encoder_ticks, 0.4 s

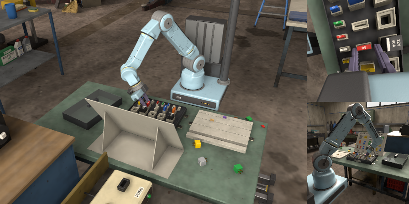R joints 29 35 1 107 14 72 -160, 493 -124 60, -1 57 -82, 100 0 -1, 36. Torso joints 488. Base. Camera 1688 454 941, -76 -34 -56, -41 91 -1
2380,2441,2064,3266,2205,2867,224,36,488,0,0,2048

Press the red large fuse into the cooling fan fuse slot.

2380,2424,2064,3262,2190,2888,233,36,488,0,0,2048
